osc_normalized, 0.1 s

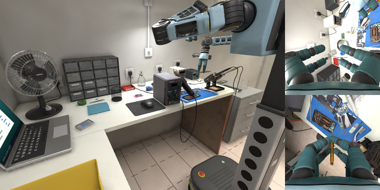R 444 -81 939, -16 25 -95, 56 -77 -30, 0, tips 19 -5 129, 19 3 128, -19 9 131, -19 -11 131. L 474 67 1182, 64 -30 -71, -72 9 -68, 28, tips 19 22 109, 19 -23 109, -19 -23 109, -19 23 109. Base. Camera -353 844 1214, 82 -41 -39, -46 -89 -2

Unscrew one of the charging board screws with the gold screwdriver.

[0.038, 0.015, 0.089, 0.084, 0.089, -0.147, 1.00, 0.000, 0.000, 0.000, 0.000, 0.000, 0.000, 0.000, 0.000, 0.000, 0.000, 0.000, 0.000, 0.009, -0.081, 0.004, -0.035, 0.010, 0.061, 0.51, 0.000, 0.000, 0.000, 0.000, 0.000, 0.000, 0.000, 0.000, 0.000, 0.000, 0.000, 0.000, 0.000, 0.000, 0.000]
